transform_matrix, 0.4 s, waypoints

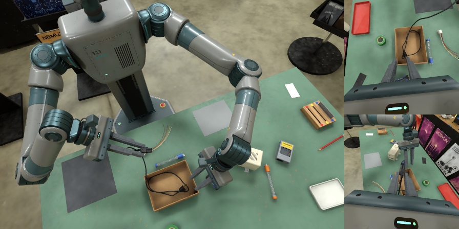R 559 -47 312, 36 64 -68, 87 -49 0, 19. L 707 92 139, 1 -49 -87, -100 0 -1, 34. Base. Camera 814 10 957, -45 13 -88, 41 91 -8
right matrix: 0.336 0.870 0.361 0.559 0.594 -0.493 0.636 -0.047 0.731 0.001 -0.682 0.312; gripper: 0.019
left matrix: -0.004 -1.000 0.005 0.707 -0.873 0.001 -0.488 0.092 0.488 -0.007 -0.873 0.139; gripper: 0.034
base: 0.000 0.000 0.000

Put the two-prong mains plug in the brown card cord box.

right matrix: 0.256 0.932 0.255 0.634 0.673 -0.361 0.645 0.045 0.694 0.006 -0.720 0.217; gripper: 0.000
left matrix: 0.125 -0.988 0.086 0.765 -0.821 -0.152 -0.550 0.219 0.557 -0.002 -0.831 0.197
base: 0.000 0.000 -0.001
